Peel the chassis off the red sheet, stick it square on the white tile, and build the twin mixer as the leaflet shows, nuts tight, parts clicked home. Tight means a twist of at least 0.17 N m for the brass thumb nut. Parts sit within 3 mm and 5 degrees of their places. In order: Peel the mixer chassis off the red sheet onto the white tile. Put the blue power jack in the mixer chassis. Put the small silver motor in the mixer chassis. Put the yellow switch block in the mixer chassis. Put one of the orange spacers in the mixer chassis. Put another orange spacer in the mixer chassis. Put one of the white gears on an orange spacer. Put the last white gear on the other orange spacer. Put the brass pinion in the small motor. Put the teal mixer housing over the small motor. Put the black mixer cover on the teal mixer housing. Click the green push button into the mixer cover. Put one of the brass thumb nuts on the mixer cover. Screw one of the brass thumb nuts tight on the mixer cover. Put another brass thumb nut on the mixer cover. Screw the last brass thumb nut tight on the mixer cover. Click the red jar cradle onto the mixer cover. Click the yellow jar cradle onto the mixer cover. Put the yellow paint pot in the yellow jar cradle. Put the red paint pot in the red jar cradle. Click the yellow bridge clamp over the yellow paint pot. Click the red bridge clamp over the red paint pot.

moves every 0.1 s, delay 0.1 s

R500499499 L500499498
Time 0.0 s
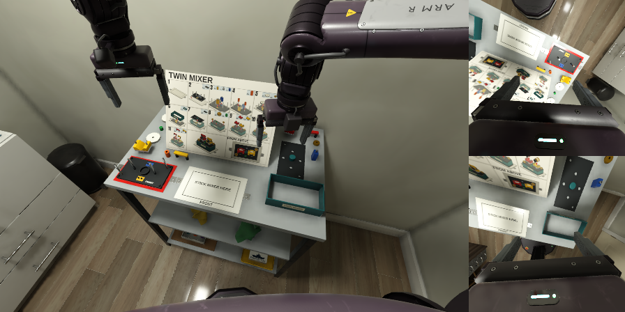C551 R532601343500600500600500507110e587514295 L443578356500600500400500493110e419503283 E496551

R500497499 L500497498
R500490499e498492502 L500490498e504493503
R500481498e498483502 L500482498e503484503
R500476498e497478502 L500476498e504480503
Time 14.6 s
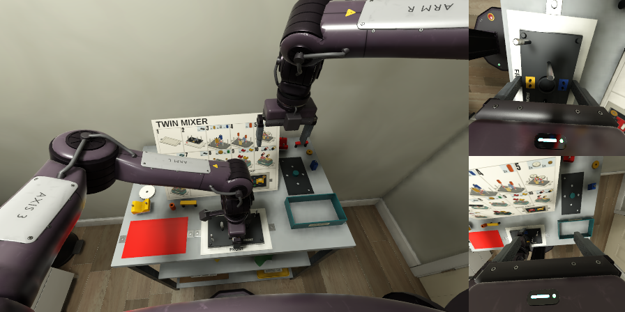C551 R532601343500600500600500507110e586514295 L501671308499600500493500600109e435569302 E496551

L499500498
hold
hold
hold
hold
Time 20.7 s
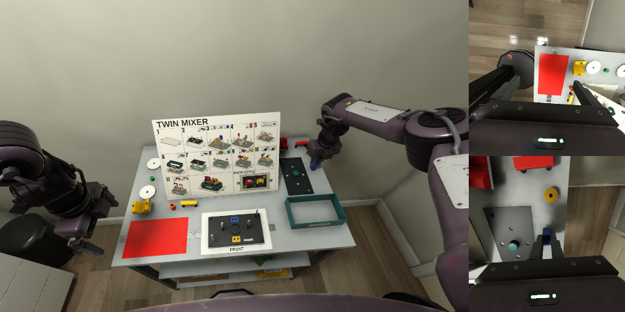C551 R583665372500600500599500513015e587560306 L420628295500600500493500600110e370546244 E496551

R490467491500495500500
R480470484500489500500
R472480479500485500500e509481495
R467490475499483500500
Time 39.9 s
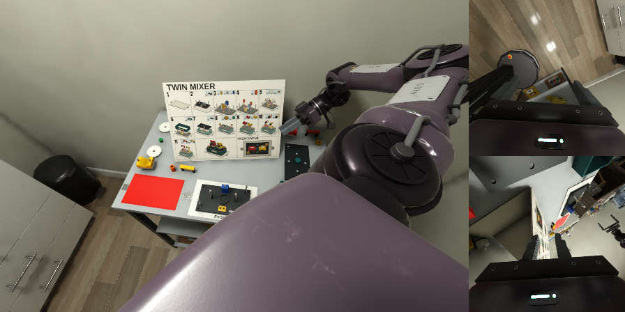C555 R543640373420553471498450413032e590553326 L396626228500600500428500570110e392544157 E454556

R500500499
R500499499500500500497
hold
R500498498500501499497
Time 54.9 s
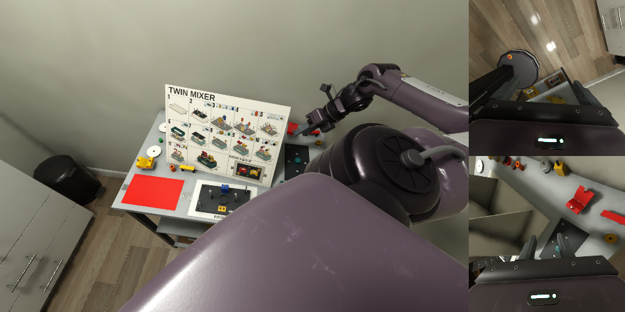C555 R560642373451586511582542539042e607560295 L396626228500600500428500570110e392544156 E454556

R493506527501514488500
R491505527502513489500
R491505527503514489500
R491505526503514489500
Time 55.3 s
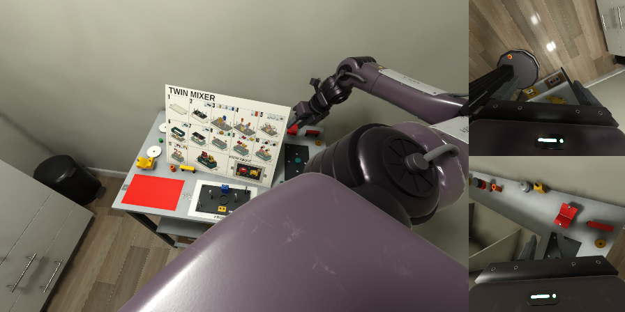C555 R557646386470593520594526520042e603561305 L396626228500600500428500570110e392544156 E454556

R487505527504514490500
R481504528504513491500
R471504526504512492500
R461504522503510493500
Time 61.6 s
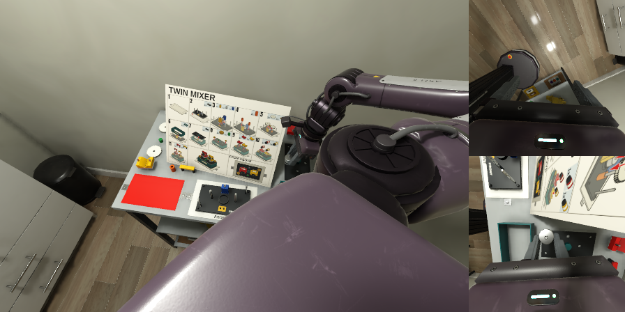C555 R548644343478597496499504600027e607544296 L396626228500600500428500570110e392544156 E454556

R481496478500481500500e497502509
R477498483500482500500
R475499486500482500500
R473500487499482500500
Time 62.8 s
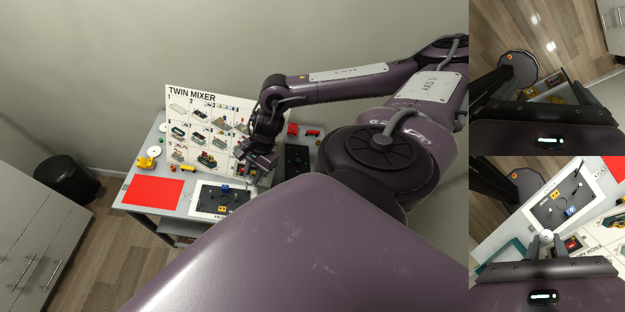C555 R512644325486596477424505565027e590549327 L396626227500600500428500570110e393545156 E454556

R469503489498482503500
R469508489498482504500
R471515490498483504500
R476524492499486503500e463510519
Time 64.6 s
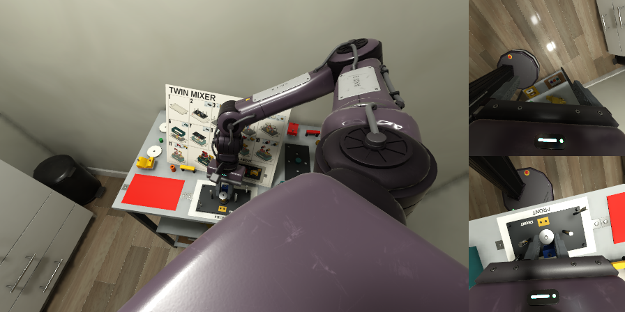C555 R491661319490594468404500529027e563559344 L396626227500600500428500570110e393545156 E454556

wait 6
R501500500500498500500
R501501500500496500500
R501501500500495500500
R501500499500495500500
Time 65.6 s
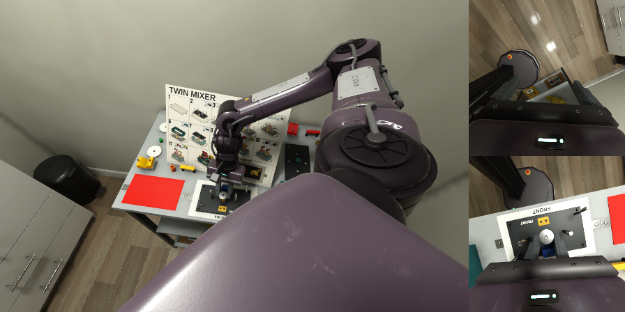C555 R491661319491594467403500526027e562559344 L396626227500600500428500570110e393545156 E454556

R501500499500495500500
R501501500500496500500
R501501500500496500500
R501501500500496500500
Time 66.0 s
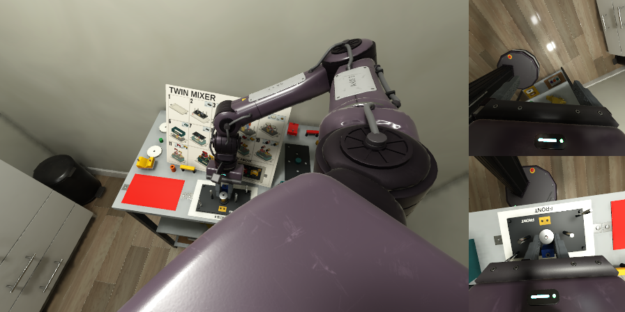C555 R491662319493594467402500519027e561560345 L396626227500600500428500570110e393545156 E454556

R501503500
R501506499
R501507499
R501508499
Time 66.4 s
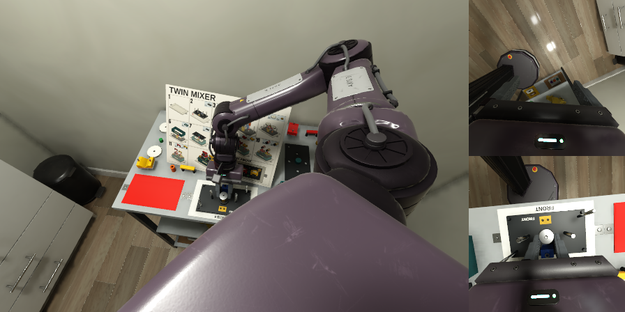C555 R491663320495594466401500515027e559560345 L396626227500600500428500570110e393545156 E454556

hold
R501507500500500499500
hold
hold
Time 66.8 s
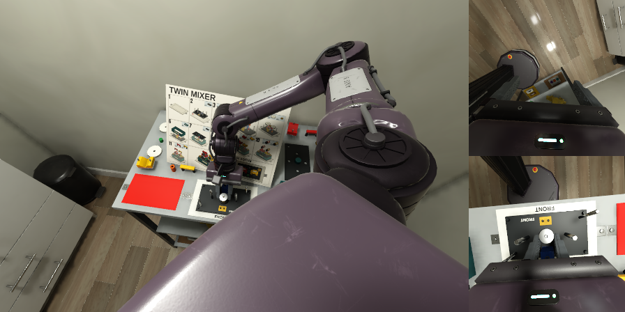C555 R491665319495594465401500515027e558561346 L396626228500600500428500570110e393545156 E454556

R501502501501500501510
R501502501501500500509
hold
hold
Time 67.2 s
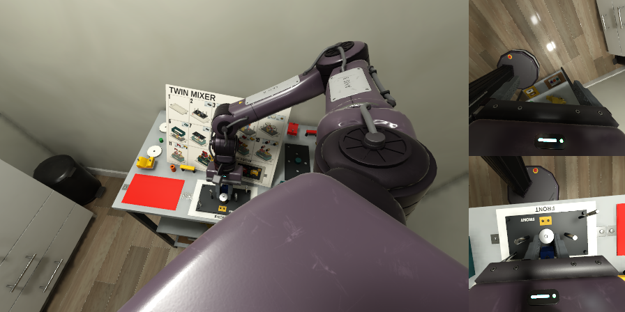C555 R491665320495594465401500514027e558561346 L396626228500600500428500570110e393545156 E454556

hold
hold
hold
hold
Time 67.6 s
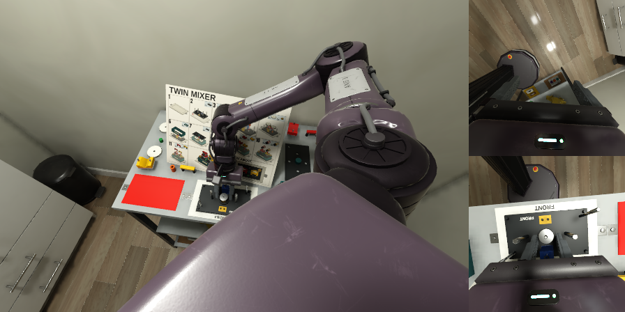C555 R492665319495594466401500515036e558561345 L396626227500600500428500570110e393545156 E454556

hold
hold
R501485500
R501470500
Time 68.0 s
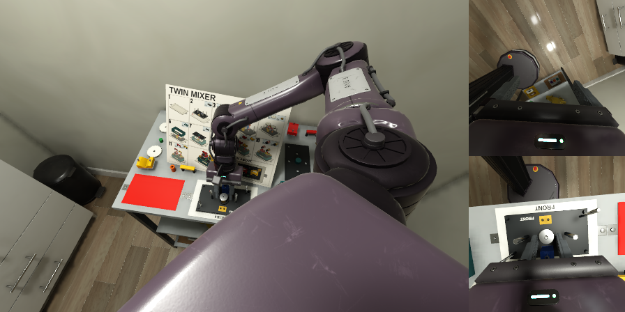C555 R492665319495594466401501515036e558561346 L396626227500600500428500570110e393545156 E454556

R505460500501503500500
R511458501501506498500
R520468505502511497500
R527482508503515496500
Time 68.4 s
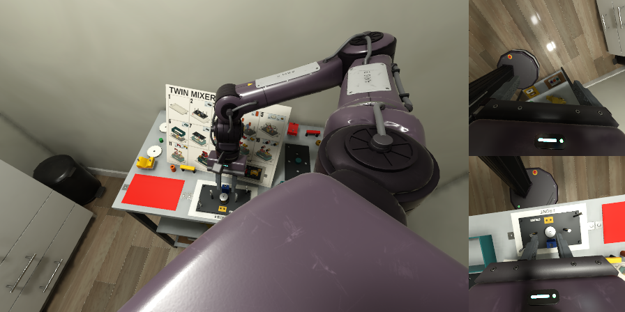C555 R495648320494595468402501521036e566556344 L396626227500600500428500570110e393545156 E454556

R530490508503517495500
R530494508503518495500
R530496508503518496500
R531497508503518496500
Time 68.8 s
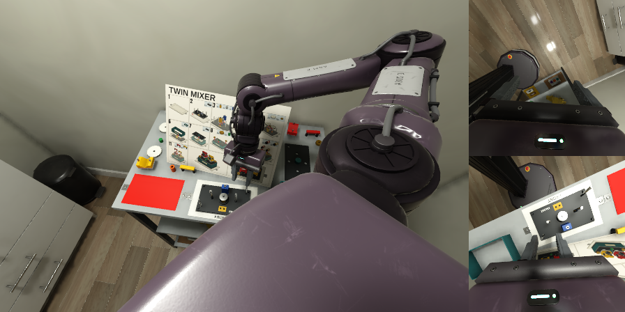C555 R507644324493596474412506547036e579552336 L396626227500600500428500570110e393545156 E454556

R531497509503518496500
R530497508503517497500
R529497508503518497500e524497475
R530498508503518497500e523498474
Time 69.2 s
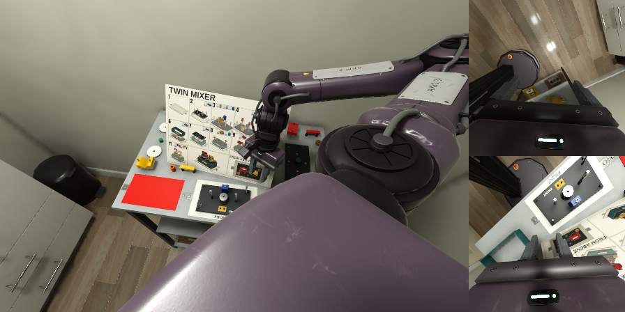C555 R521642328492598481428508569036e591549325 L396626227500600500428500570110e393544156 E454556

R530498508502518498500e521497472
R529497509502518499500e517495472
R529498509503518498500e517497472
R529498509503518498500e514496473
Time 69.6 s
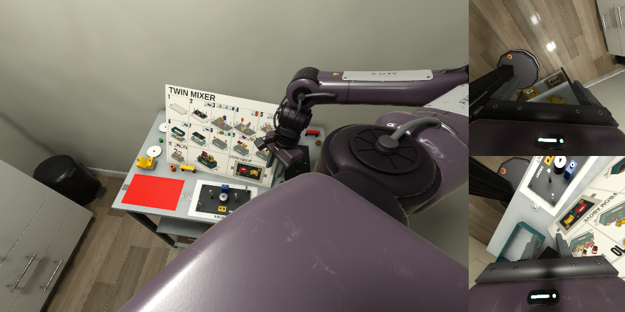C555 R534642332490599487451507587036e601547312 L396626227500600500428500570110e392544156 E454556

R527498510503518499500e512495474
R525498511503518500500e508496477
R522500514502518500500e506500483
R519501518502518500500
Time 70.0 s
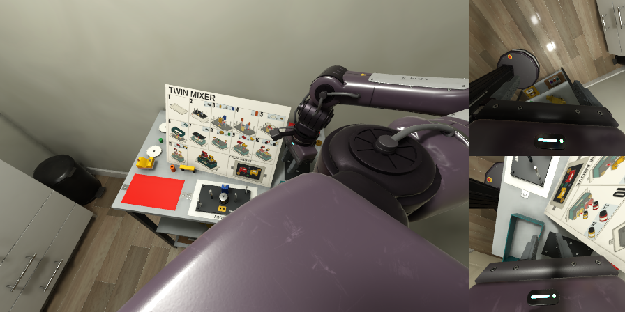C555 R545641337488599494477503597036e606545300 L396626228500600500428500570110e392544156 E454556

R515503522503518500500
R513504524503518501500
R511504526502518501500
R509504527502518501500
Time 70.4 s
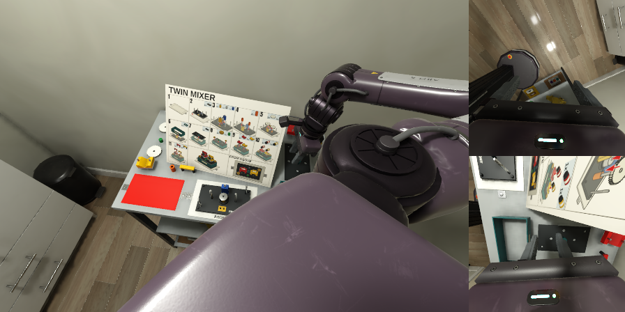C555 R552643348487599501505500600036e607546297 L396626228500600500428500570110e392544156 E454556

R507505528502518501500e498507509
R506506529502519501500e497509511
R504505530502519502500
R503505529502518502500
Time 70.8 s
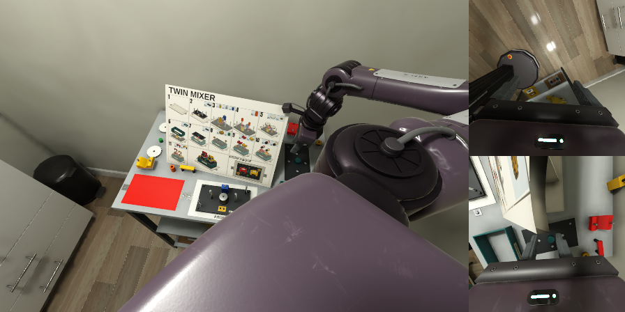C555 R555645361486599507533498594036e606548301 L396626228500600500428500570110e392544156 E454556

R502505529502518501500
R501504528502518501500
R500503527502518502500
R499503527503518502500
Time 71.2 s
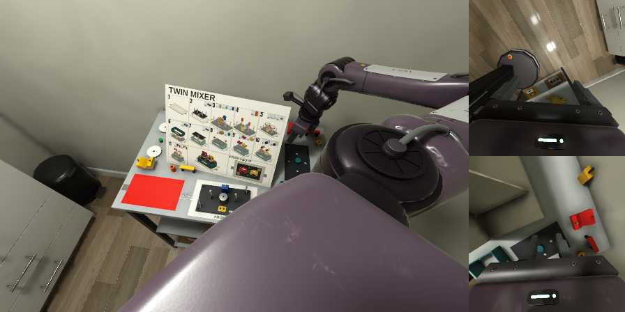C555 R555648374486598513558497582036e603550307 L396626227500600500428500570110e392544156 E454556

R497502525503518502500
R495501524503518502500
R493501524503518501500
R492501523503518501500
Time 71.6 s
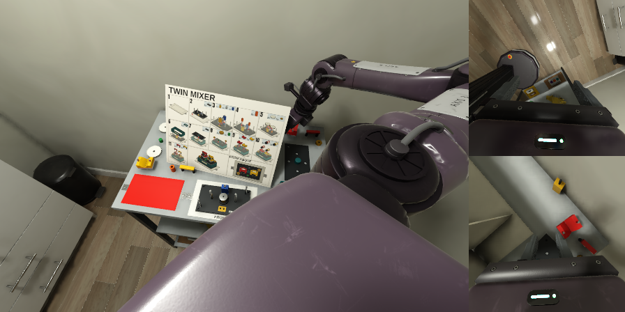C555 R554649386488597521578496562036e600551314 L396626227500600500428500570110e392544156 E454556

R492502522504518502500
R492502522504518502500
R492501521504518502500
R491501521505518502500
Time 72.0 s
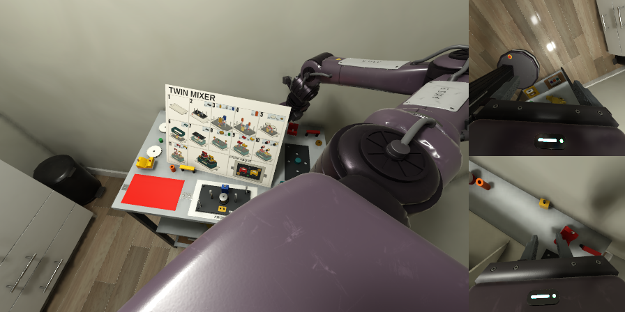C555 R550650396493596528593496538036e595551321 L396626227500600500428500570110e392544156 E454556

R490502521506517502500
R490503521506517502500
R491502519505516503500
R493501517504514503500
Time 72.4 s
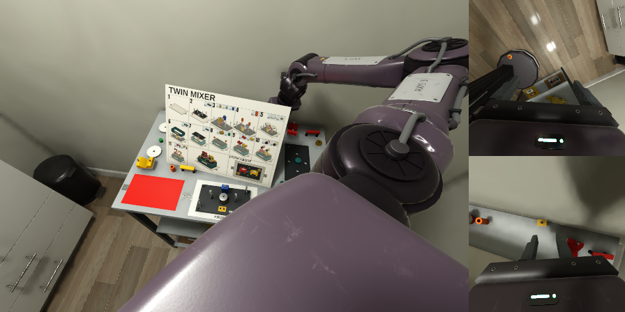C555 R546652406498593537599497512036e589551328 L396626227500600500428500570110e392544156 E454556

R495501513503511502500
R496500508503507501500
R498499504502503501500
hold
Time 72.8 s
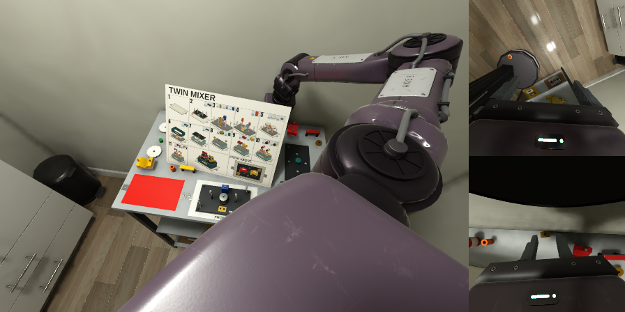C555 R544653412501591541600500497036e584551332 L396626227500600500428500570110e393544156 E454556

R501499498500500500500
hold
R500500499
R498506499500497500500
R497514499500494500500
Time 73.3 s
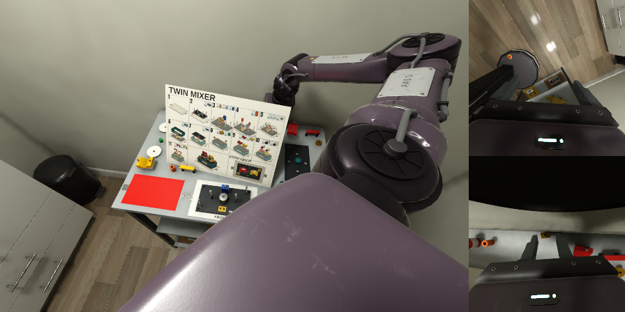C555 R543653412501591541600500497036e584551332 L396626227500600500428500570110e393544156 E454556

R498521499
R499524499500498500500
R500521498
R500514498
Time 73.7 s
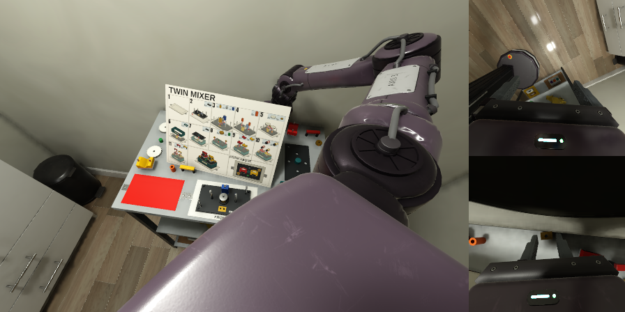C555 R543663412499591541600500503036e580553335 L396626227500600500428500570110e393544156 E454556

R500506498
hold
hold
R500499499500500500464
hold
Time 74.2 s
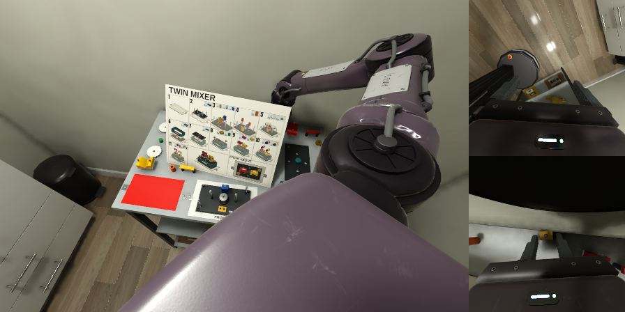C555 R543666412499591541600500503036e578554337 L396626227500600500428500570110e393544156 E454556

hold
hold
hold
hold
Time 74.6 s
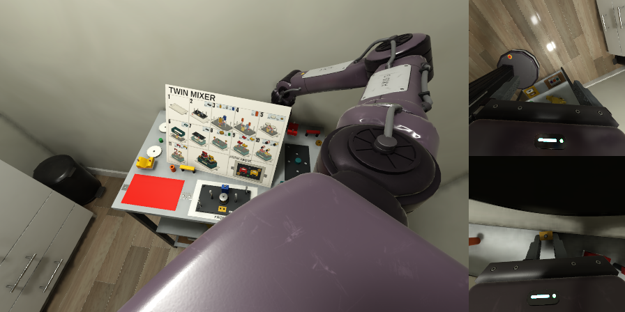C555 R543666412499591541600500503023e578554337 L396626227500600500428500570110e393544156 E454556

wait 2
R500486497
R501474494500499500500
R504471487498494499500
R507474481497489498500
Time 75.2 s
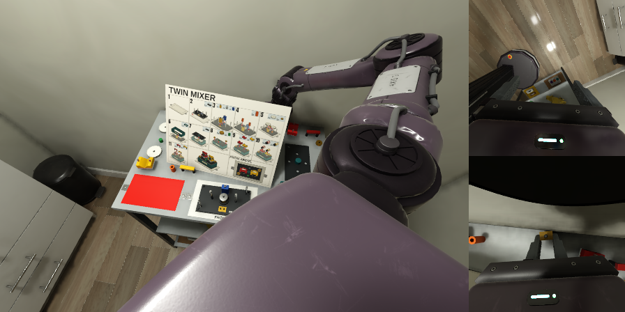C556 R543661411499591541600500503023e582552334 L396626227500600499428500570110e393544156 E454556

R509481478496485498500
R509488477495483498500
R509492476495483498500
R510494476496483499500e514502482
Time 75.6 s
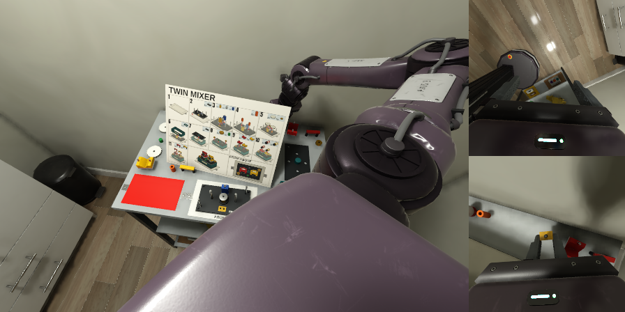C555 R546652402493594534597498525023e591551326 L396626227500600500428500570110e392544156 E454556

R510495475496482499500
R508495474497482499500
R508495473497482499500
R508496472498482499500
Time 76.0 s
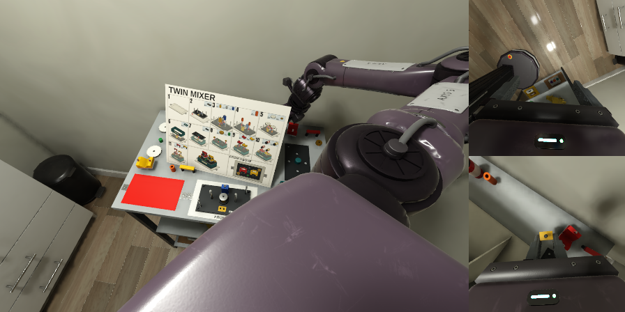C555 R550650391487596526587498550023e597551318 L396625227500600500428500570110e392544156 E454556

R507496472498482499500
R505495472499482498500
R504496470499482498500
R503496470499483499500e509499483
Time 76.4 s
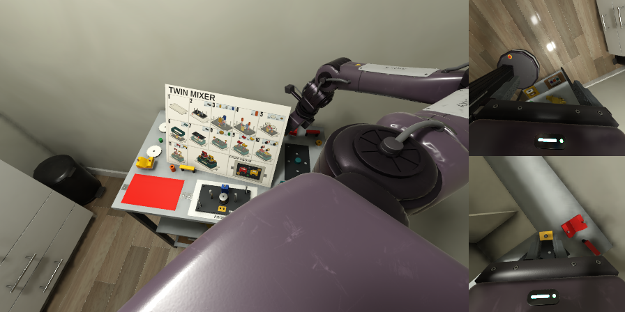C555 R553648379483597519569498572023e602549310 L396625227500600500428500570110e392544156 E454556

R502495469499483499500
R500494468500482498500
R498494468500482498500
R497494468499482499500
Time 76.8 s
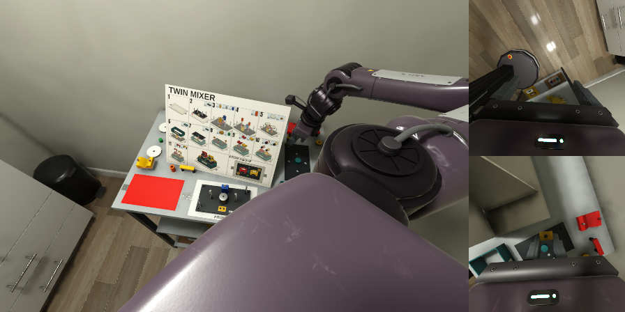C555 R554647366481597513547497588023e606547302 L396626227500600500428500570110e392544156 E454556

R495494468499482498500
R493493468499482498500
R491493469499482499500e503497490
R489494470499482499500
